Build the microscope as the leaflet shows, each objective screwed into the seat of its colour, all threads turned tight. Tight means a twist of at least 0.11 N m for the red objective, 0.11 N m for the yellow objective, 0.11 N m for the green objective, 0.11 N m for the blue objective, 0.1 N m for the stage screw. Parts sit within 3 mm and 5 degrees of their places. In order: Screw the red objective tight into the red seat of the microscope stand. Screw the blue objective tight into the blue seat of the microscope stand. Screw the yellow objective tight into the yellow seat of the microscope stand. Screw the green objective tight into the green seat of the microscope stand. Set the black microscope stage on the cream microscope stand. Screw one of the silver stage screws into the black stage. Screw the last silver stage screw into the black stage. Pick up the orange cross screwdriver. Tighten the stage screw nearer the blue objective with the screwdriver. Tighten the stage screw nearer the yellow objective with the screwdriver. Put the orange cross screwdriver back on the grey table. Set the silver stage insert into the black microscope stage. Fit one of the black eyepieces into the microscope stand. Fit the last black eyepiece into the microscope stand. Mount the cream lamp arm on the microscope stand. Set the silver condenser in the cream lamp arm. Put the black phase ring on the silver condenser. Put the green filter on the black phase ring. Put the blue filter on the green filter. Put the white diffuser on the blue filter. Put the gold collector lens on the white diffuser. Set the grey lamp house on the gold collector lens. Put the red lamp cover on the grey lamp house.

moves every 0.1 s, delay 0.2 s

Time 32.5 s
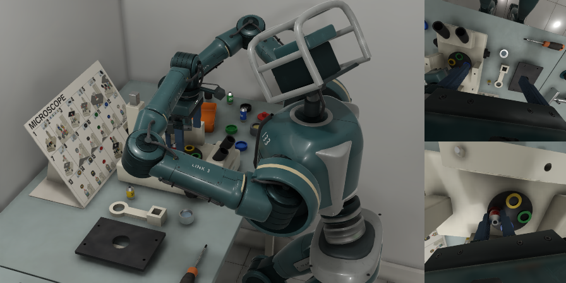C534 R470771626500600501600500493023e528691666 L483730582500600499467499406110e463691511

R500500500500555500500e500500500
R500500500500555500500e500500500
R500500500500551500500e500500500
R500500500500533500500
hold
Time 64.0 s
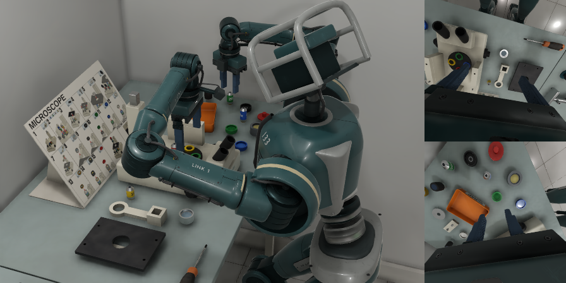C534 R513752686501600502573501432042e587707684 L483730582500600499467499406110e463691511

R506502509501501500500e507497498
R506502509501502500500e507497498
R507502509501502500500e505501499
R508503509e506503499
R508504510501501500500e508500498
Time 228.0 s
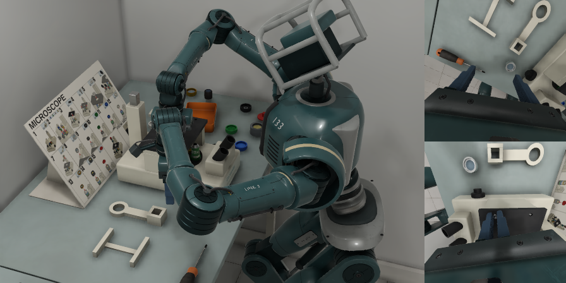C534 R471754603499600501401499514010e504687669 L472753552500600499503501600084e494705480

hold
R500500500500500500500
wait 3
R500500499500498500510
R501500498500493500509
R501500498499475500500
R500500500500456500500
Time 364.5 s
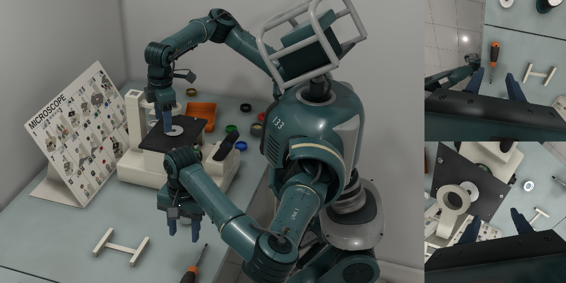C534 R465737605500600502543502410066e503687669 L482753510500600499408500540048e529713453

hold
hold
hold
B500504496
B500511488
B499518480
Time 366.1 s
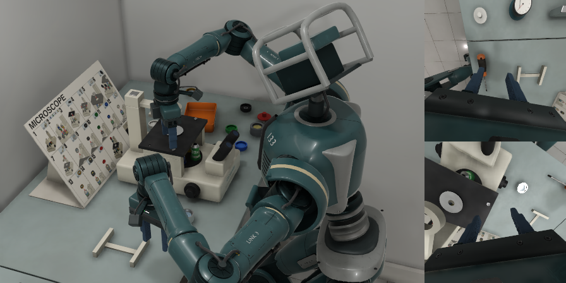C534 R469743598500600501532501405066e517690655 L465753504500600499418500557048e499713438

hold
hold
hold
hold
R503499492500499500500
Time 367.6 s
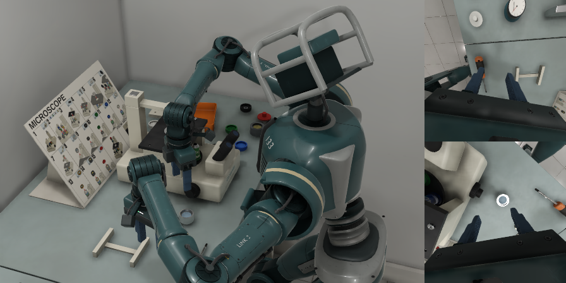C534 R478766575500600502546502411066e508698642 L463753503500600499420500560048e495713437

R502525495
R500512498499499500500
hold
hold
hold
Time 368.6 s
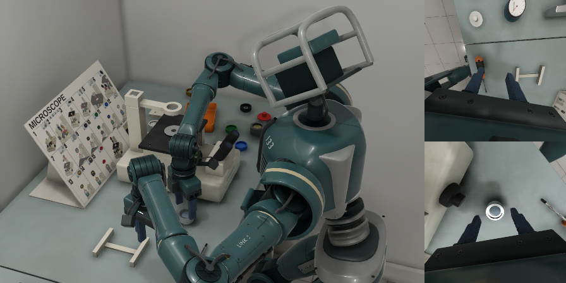C534 R480785571500600501552501415066e504708638 L463753503500600499420500560048e495713437

R500508500
hold
hold
R500500500500500500460
R500500500500500500460
R500500500500500500460
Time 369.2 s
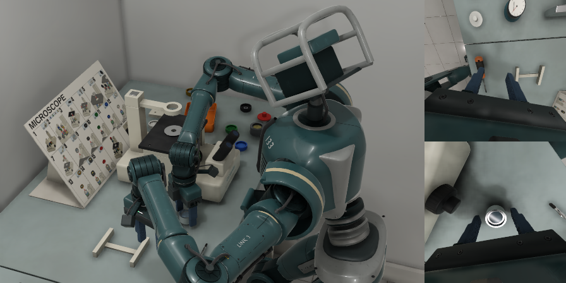C534 R480791571500600501553501415066e503711637 L463753503500600499420500560048e495713437

R500500500500500500460
R500500500500500500460
R500500500500500500490
R500500500500500500490
R500500500500500500490
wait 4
R500486500500501500500
R499471502500503500500
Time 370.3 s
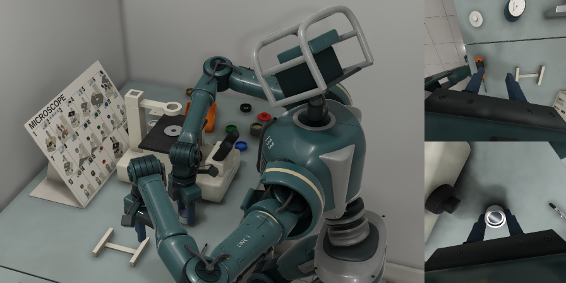C534 R480791571500600501553501415041e503711637 L463753503500600499420500560048e495713437

R499458506500506500500
R499451511500509500500
R498448517500511500500
R496448522500512500500
R495450526500513500500
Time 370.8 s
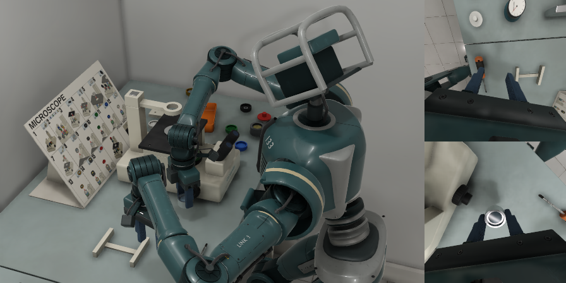C534 R480775574500600501546501411041e507702641 L463753503500600499420500560048e495713437

R495452528500515500500
R495456531500515500500
R495458534500515501500e523481517
R494459537500516501500e523482516
R494460538500515500500e521486514
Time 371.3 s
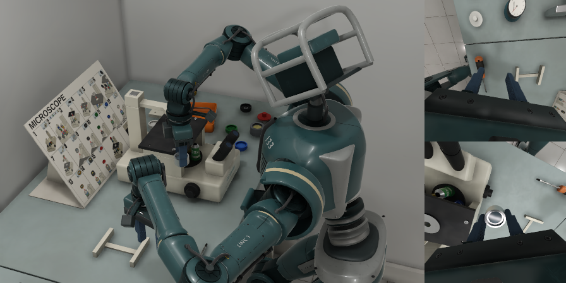C534 R477749587499600501522501402041e517691651 L463753503500600499420500560048e495713437

R493462540500515500500
R492465542500514500500
R492470544501513500500
R492475545501512500500
R493487540500509501500
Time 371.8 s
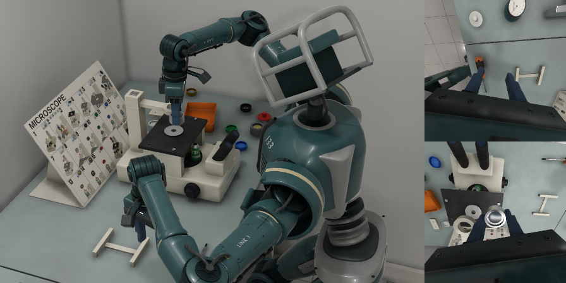C534 R474728608498600501494500400041e528684659 L463753503500600499420500560048e495713437

R494497533500506501500
R496508522501504500500
R497514510501503500500
R498511504
R500504501
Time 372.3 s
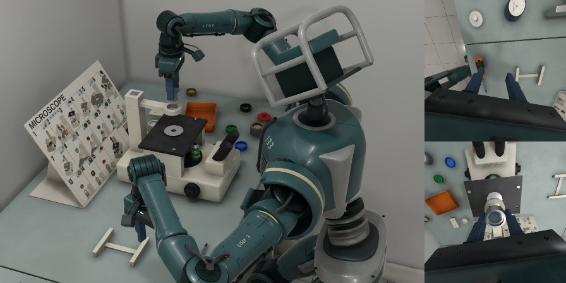C534 R470723627498600501479501402041e534685664 L463753504500600499420500560048e495713437

hold
hold
hold
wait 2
R499503498
R499506497500500499500
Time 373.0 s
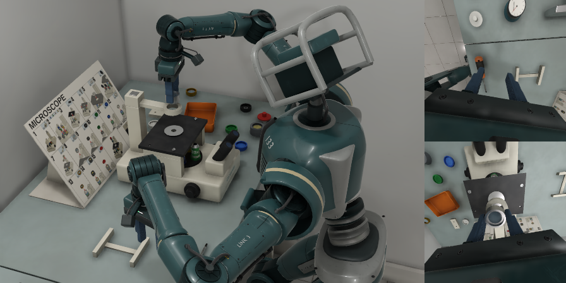C534 R470725628498600502478501403041e534686665 L463753503500600499420500560048e495713437

R499507497
R499506498
R499506499
R500506500
R500506501
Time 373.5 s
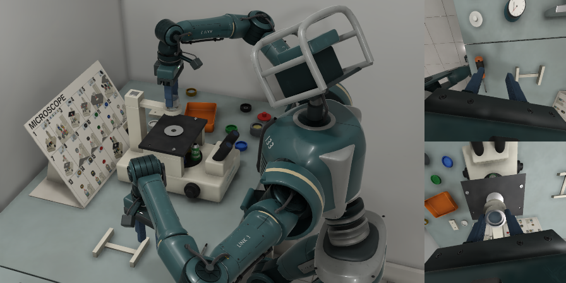C534 R470728627498600502478501403041e533687665 L463753503500600499420500560048e495713437

R500506500
hold
hold
hold
R500502500499500500513
hold
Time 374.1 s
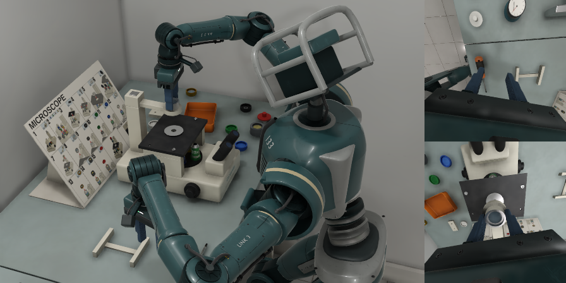C534 R470731627498600502478501403041e533688665 L463753503500600499420500560048e495713437

hold
hold
hold
hold
R500487500500500500512
R501476501e502487493
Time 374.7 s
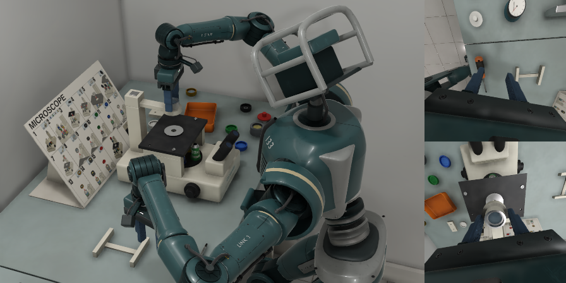C534 R470731627498600501478501403054e533689666 L463753503500600499420500560048e495713437

R504474505
R509480513500501500500
R516490525500502500500
R522500535
R526509541501502500500
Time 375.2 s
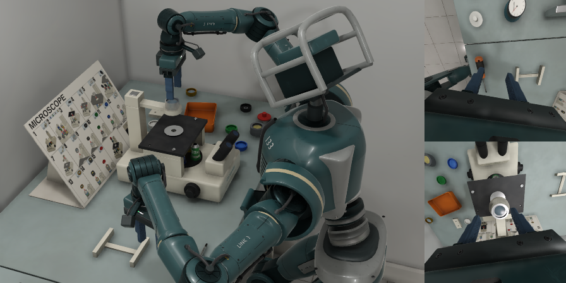C534 R472721630498600501477501403066e535684665 L463753503500600499420500560048e495713437

R527514543501503500500
R527517543500503499500
R527520544500503499500
R527521543500504499500e536519517
R527522543500504500500e536518514
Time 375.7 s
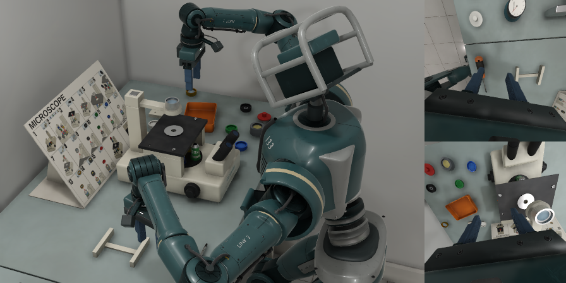C534 R486727652499600501472501404066e552692677 L463753503500600499420500560048e495713437

R526523541501504500500
R526524541501504500500
R526526541500504499500
R525526541500504499500
R525527541500504499500
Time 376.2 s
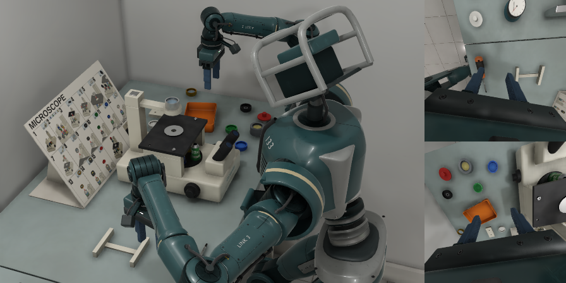C534 R500739674499600501466501406066e570703685 L463753503500600499420500560048e495713437

R525528540500504500500
R525529539501504500500
R524529538501503500500
R524530538500503500500
R524531538500503500500
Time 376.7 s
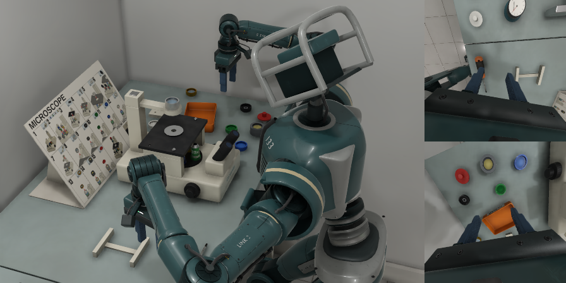C534 R513754695500600501459501409066e585714686 L463753503500600499420500560048e495713437

R523533536501503500500
R522535535501503500500
R520536532500503500500
R517536527500502500500
R511530518501502500500
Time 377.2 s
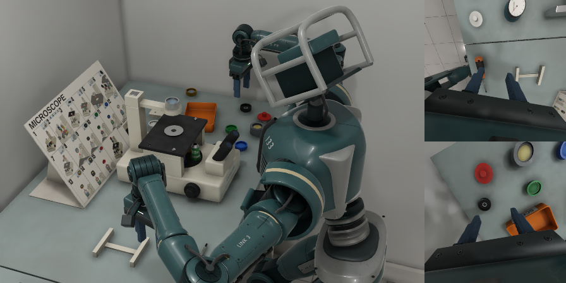C534 R525772715500600501455501411066e594720685 L463753503500600499420500560048e495713437

R506522509
R501511503
R500504501500500500500
hold
hold
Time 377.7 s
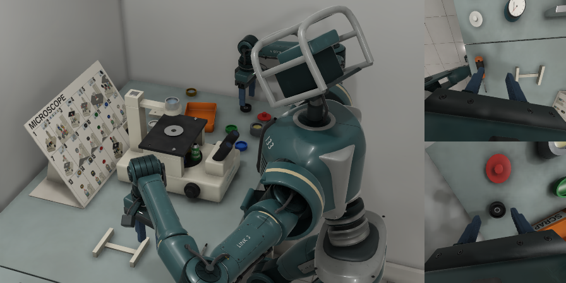C534 R530784722500600502453501412066e595722685 L463753503500600499420500560048e495713437

hold
R498509498
R496519497499500500500
R497520498
R499513500
R500506500
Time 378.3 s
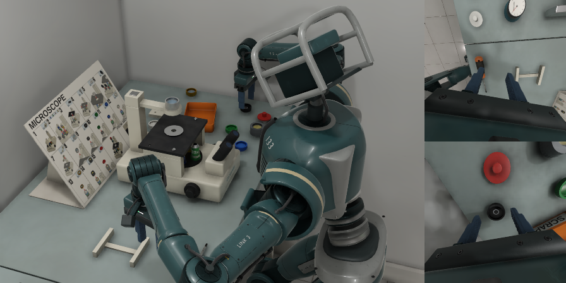C534 R529788721500600501453501412066e594722685 L463753503500600499420500560048e495713437

hold
hold
R500500500500500500460
R500500500500500500460
R500500500500500500460
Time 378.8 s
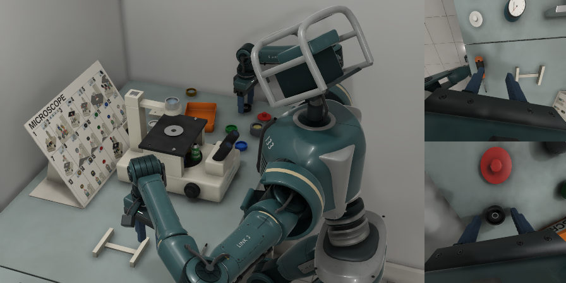C534 R529791721500600500453500412066e593722685 L463753503500600499420500560048e495713437

R500500500500500500460
R500500500500500500460
R500500500500500500490
R500500500500500500490
R500500500500500500490
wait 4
R498489496500499500500
R495476491500497500500
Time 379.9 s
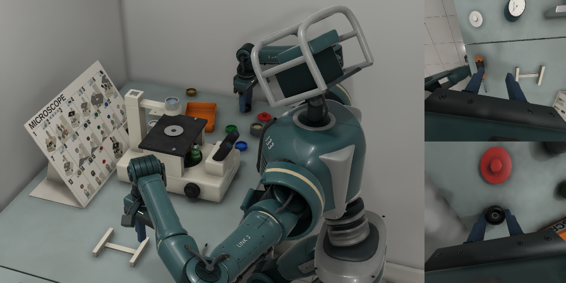C534 R529791721500600500453500412041e593722685 L463753503500600499420500560048e495713437

R488467481500495500500
R482464472500492500500
R479465466500490499500
R477465464500489500500
R477465463500489500500
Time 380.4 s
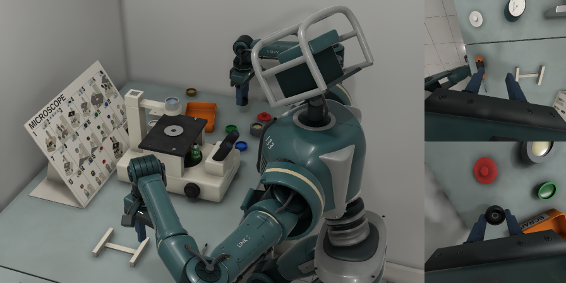C534 R524779713500600501459501409041e594721685 L463753503500600499420500560048e495713437

R477466462499488500500
R476467461499486500500
R475467461500485500500
R475467461500485500500e474482501
R475468461500485500500
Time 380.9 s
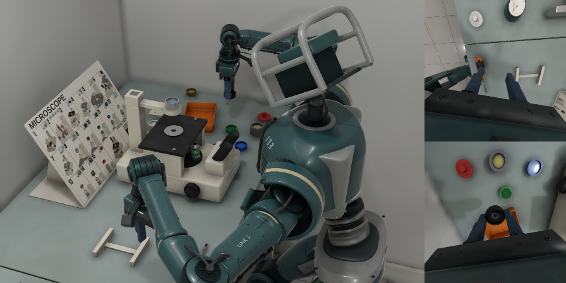C534 R512761694500600501480501402041e586717686 L463753503500600499420500560048e495713437

R476468461500485500500
R476469460499484500500
R475469460499484500500
R475470460500485500500
R474471459500485501500e466476488
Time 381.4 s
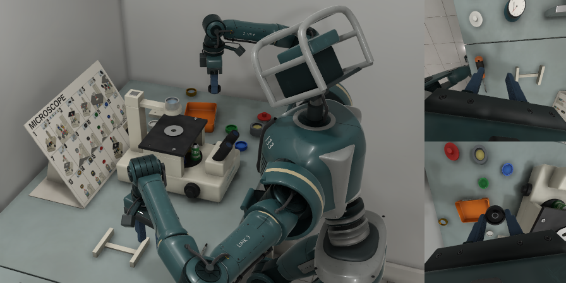C534 R499744673500600501508501400041e570707686 L463753503500600499420500560048e495713437

R475472459500486501500
R474472458500486500500
R474474458499487500500
R474476458499488501500e468473475
R474478458500489501500e470472472
